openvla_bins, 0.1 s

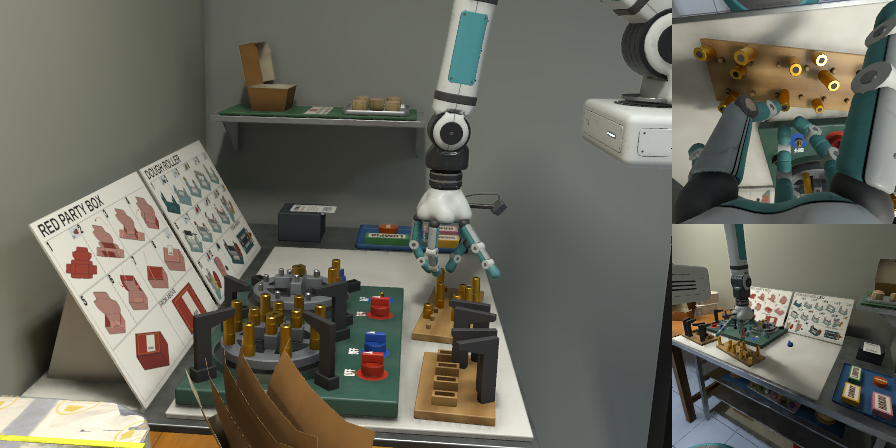R 195 78 1479, -2 97 24, -90 8 -43, 23, tips 0 -19 147, 113 -37 129, 12 16 147, -11 16 147, -112 -36 130. Base. Camera 525, 2 -97 -24

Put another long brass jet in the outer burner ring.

128 130 128 128 128 128 38 128 128 128 128 128 128 128 128 128 128 128 128 128 128 128 128 128 128
